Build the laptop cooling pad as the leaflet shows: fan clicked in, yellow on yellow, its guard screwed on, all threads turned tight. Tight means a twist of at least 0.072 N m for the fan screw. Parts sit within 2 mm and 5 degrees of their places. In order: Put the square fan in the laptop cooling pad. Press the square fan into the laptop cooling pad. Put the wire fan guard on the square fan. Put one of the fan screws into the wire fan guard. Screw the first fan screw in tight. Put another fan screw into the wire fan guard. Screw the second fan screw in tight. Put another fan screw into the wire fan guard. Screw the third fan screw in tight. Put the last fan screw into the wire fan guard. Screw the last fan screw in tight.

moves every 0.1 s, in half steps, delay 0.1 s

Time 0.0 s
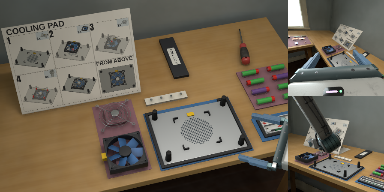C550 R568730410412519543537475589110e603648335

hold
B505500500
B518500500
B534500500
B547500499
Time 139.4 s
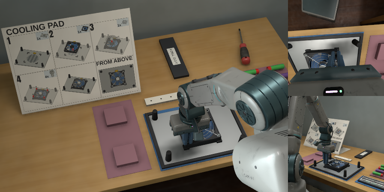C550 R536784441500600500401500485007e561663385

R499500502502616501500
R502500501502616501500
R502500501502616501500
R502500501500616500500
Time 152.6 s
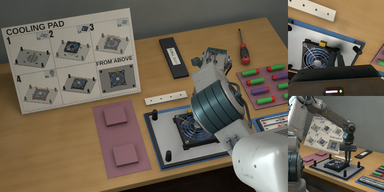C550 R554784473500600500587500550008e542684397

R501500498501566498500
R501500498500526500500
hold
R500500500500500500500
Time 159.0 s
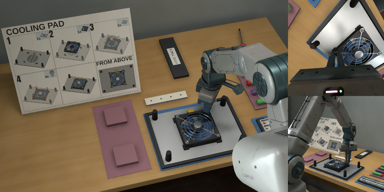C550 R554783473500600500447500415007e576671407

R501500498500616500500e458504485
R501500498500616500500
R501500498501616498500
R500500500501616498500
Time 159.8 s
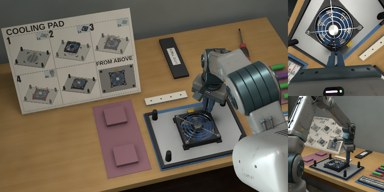C550 R554784473500600499420500561007e561674402

R500500500503616500500
R500500500501616498500e457518487
R500500500500616500500
R500500500502616501500
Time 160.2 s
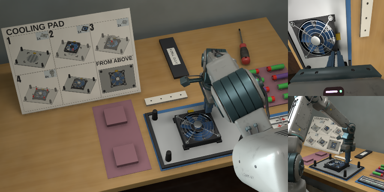C550 R554784473500600500491500600007e553677400

R500500500502614501500
R500500500503616500500e457528487
R500500500501616498500
R500500500501616498500
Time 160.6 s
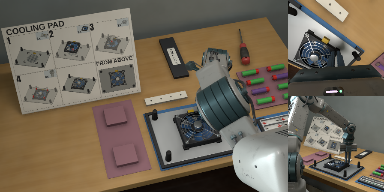C550 R554784473500600500568500574007e546681398

R500500500502612501500
R500500500502602501500
R500500500500566500500
hold
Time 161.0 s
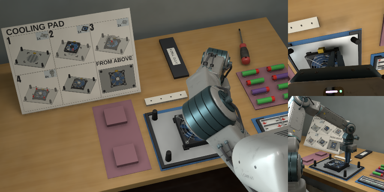C550 R554784473499600500600501507007e538687396

hold
hold
R500500500500500500510
R500500500500500500508
hold
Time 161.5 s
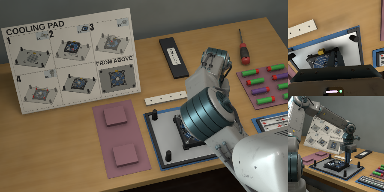C550 R554784473500600500600500503013e538688396

hold
R503500500500476500500
R503500500500432500500
R502498501500398500500e526476505
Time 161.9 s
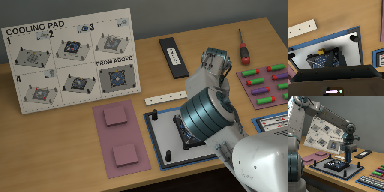C550 R554784473500600500600500508015e538687396

R500498500500384500500
R500500500500382500500
R500500500498384499500
R500498500498384499500
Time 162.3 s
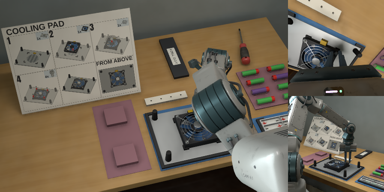C550 R554784473500600500565500576015e545682397

R500498500500384500500
R503498500500384500500
R503500500500384500500e533484510
R500500500498384499500
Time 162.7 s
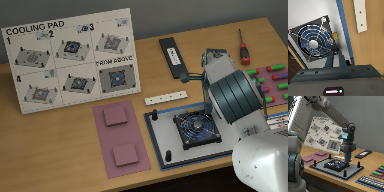C550 R555784473500600500488500599015e553677399

R498500499498384499500
R500500500497384500500
R500500500499384502500
R499500502500384500500
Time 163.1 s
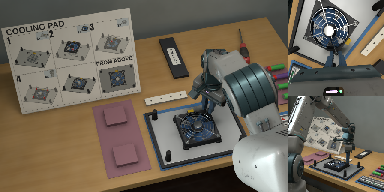C550 R555784473500600500418500558015e560674402

R500500500500384500500
R500500500498384499500
R501498498498384499500
R501498498500384500500e529496508
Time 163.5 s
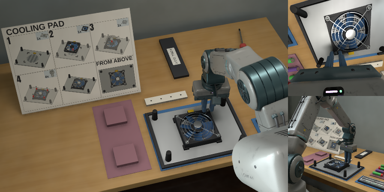C550 R555784473500600500402500478015e568672405

R500500500500384500500
R500500500500384500500
R500500500500384500500
R500500500500386500500
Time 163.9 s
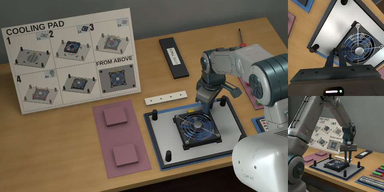C550 R555784473500600500450500413015e575671406

R500500500498386499500
R500500500498384499500
R500500500500384500500
R500500500500384500500
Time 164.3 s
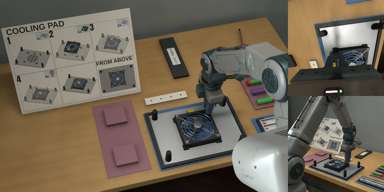C550 R555784473500600500530500405015e583671409

R500500500500384500500e530504510
R500500500500384500500
R501500498500384500500
R503500500500386500500
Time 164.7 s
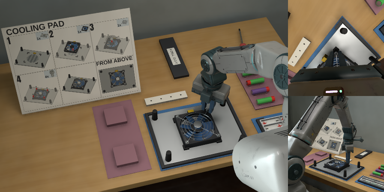C550 R555783473500600500591500458015e589672412

R500500500500388500500
R499498502500414500500
R500500500498456499500
hold
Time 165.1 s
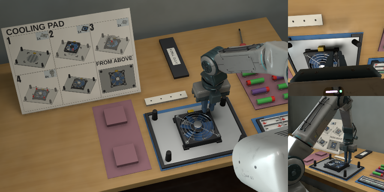C550 R555783473500600501595500532015e597674414

hold
R500498500500502503485
hold
R500498500500500500500
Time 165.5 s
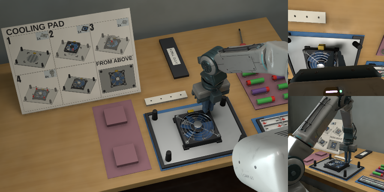C550 R555783473500600500593500537008e597674415

hold
hold
hold
R500500500500546500500
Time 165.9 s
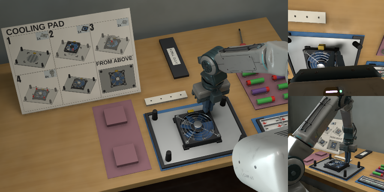C550 R555783473500600500593500537007e597674415

R500500500500592500500
R500500500500616500500e459486484
R500500500500616500500
R502500501501616498500
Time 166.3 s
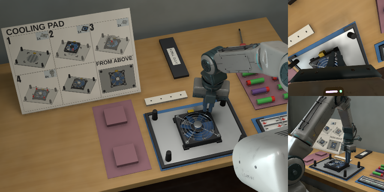C550 R555783473500600500597500475007e592673413

R502500501501616498500
R502500501500616500500
R500500500500616500500
R500500500500616500500
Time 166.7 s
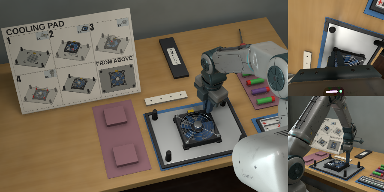C550 R555784473500600500547500412007e585672410

R500500500501616498500
R500500500501616498500
R503500500500616500500e461500485
R503500500502616501500
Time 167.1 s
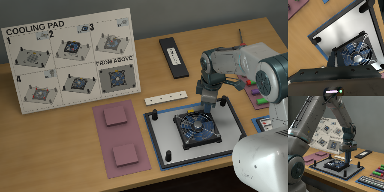C550 R555784473500600500466500406007e578671408

R501500498500616500500
R500500500500616500500
R500500500501616498500
R500500500501616498500
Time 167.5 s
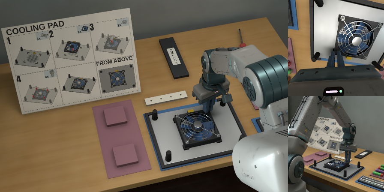C550 R554784473499600500408499462007e570672405

R500500500500616500500
R500500500500616500500
R500500500500616500500e458512485
R500500500501616498500
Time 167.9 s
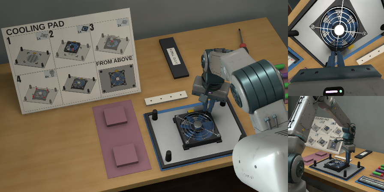C550 R554784473500600500410500543007e563673403

R500500500501616498500
R502500501502616501500
R502500501502616501500
R500500500501616498500
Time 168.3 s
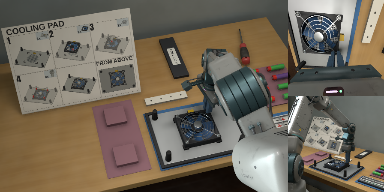C550 R554784473499600500471500596007e555676400

R500500500501616498500
R500500500503616500500e457524487
R500500500502616501500
R500500500503616500500
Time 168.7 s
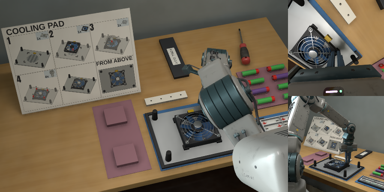C550 R554784473500600500551500586007e547680398

R500500500503614500500
R500500500501612498500
R500500500500602500500
R500500500500566500500
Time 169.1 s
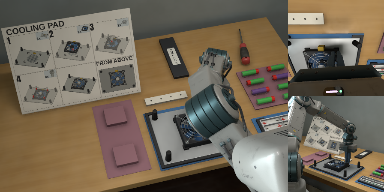C550 R554784473500600500598500522007e540686396

hold
hold
hold
R500500500501500498510
R500500500500500500508
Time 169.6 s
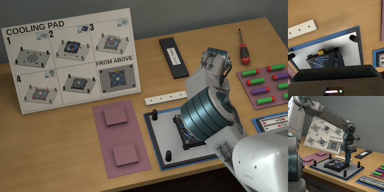C550 R554784473500600500600500503007e538688396

R500500500500500500500
hold
R501498498500476500500e501498498
R501500498500432500500
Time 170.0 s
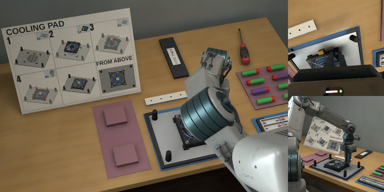C550 R554784473500600500600500503015e538688396

R502500501500398500500
R502500501500384500500
R500498500500382500500
R500498500498384499500
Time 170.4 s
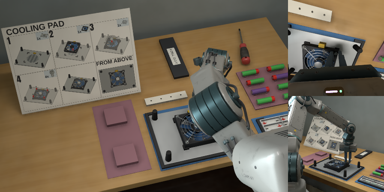C550 R554784473500600500580500560015e543683397

R502498501498384499500e533478510
R502500501500384500500
R501500498500384500500
R501500498500384500500
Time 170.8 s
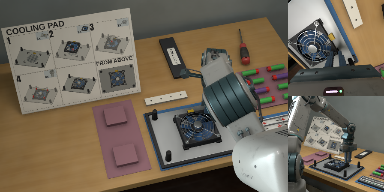C550 R554784473500600500509500600015e550678399

R500500500498384499500
R500500500498384499500
R499498502498384499500e533490510
R500498500499384502500
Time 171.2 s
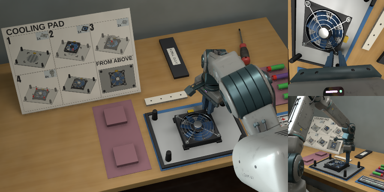C550 R555784473500600500432500573015e559675401

R500500500499384502500
R501500498498384499500
R500500500498384499500
R500498500500384500500
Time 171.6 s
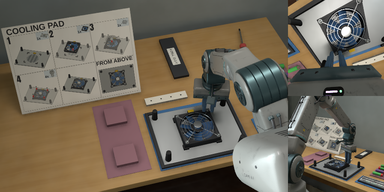C550 R555784473500600500400500499015e566673404

R502500501500384500500e530494510
R500500500500384500500
R498500499500384500500
R500500500500386500500
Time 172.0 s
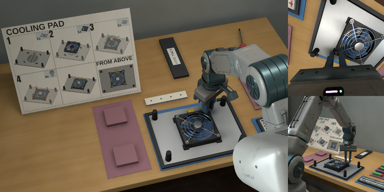C550 R554784473500600500434500425015e573671406

R500500500500386500500
R500500500498384499500
R502500501498384499500
R500498500500384500500e530502510
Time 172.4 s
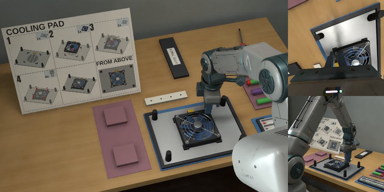C550 R555784473500600500510500401015e581671409

R498500499500384500500
R501500498500384500500
R503500500500384500500
R501500498500384500500
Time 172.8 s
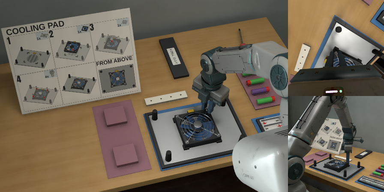C550 R555783473500600500580500441015e587672411

R498500499500386500500
R499500502500388500500
R500500503500414500500e523508510
R500500500500456500500
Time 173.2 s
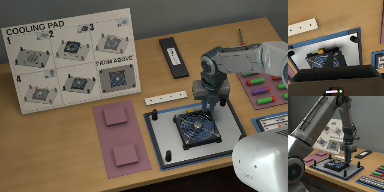C550 R555783473500600500598500518015e595674414

hold
hold
R503500500500502500485
hold
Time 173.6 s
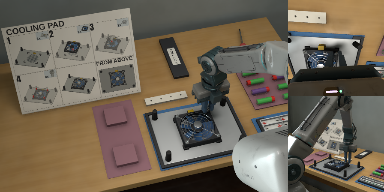C550 R555783473500600500593500537015e596674415

hold
hold
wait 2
R500500500499546502500
R500500500499592502500
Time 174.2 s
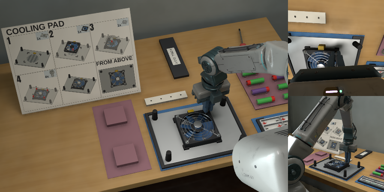C550 R555784473500600500594500534007e596674414

R500500500500614500500
R500500500501616498500
R500500500498616499500
R500500500500616500500
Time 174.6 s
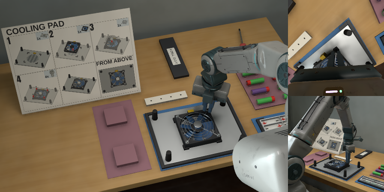C550 R555784473500600500590500456007e590672412

R500500500500616500500
R500500500500616500500e457496484
R500500500500616500500
R500500500500616500500
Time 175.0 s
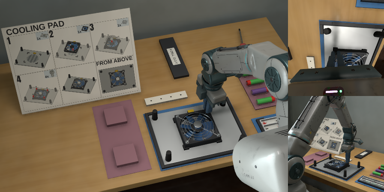C550 R555784473499600500528500404007e583671410

R502500501500616500500
R502500501500616500500
R502500501500616500500
R500500500500616500500
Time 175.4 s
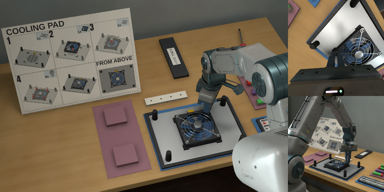C550 R555784473499600500448500415007e576671407

R500500500501616498500
R500500500501616498500
R500500500500616500500
R502500501500616500500
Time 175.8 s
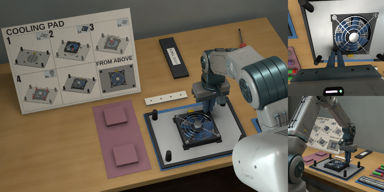C550 R554784473500600500402500482007e568672405

R502500501500616500500e458510485
R502500501502616501500
R502500501503616500500
R500500500501616498500
